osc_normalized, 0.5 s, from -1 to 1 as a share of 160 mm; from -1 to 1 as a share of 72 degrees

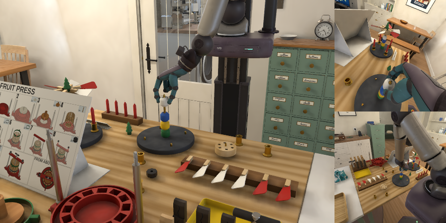R 441 -175 168, 30 -5 -95, -21 -98 -2, 26, tips 16 27 124, 24 68 125, 6 69 125, -10 43 56, -22 41 51. Base. Camera 1442 183 537, -88 -31 -36, -32 95 -3

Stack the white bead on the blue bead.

[-0.003, -0.001, -0.117, 0.008, 0.005, 0.006, 0.74, -0.005, -0.085, 0.022, 0.007, 0.038, 0.009, 0.000, 0.038, 0.010, 0.000, 0.000, 0.000, 0.000, 0.000, 0.000, 0.000, 0.000, 0.000]
